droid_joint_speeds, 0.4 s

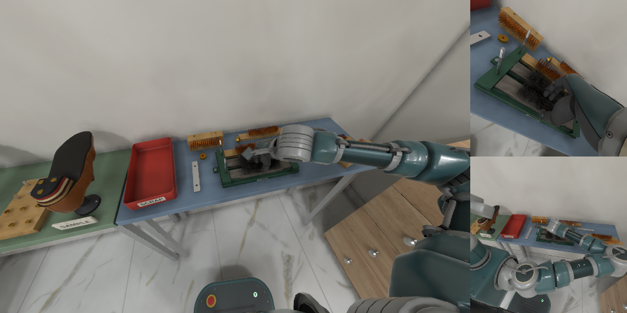R joints 89 63 -93 132 52 -71 69, 469 -142 860, 0 1 -100, 99 12 0, 30, tips 15 25 124, 24 69 126, 6 69 126, -10 40 67, -21 39 59. Torso joints 578. Base. Camera 131 -12 1297, 66 -7 -75, -11 -99 0

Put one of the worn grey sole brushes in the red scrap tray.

[0.00, -0.01, 0.00, -0.02, 0.00, 0.01, -0.01, 0.91, 0.003, 0.025, -0.010, -0.002, -0.005, -0.004, 0.000, -0.003, -0.007, 0.000, 0.000, -0.006, 0.001, 0.000, -0.003, 0.000, 0.000, 0.000, 0.000]
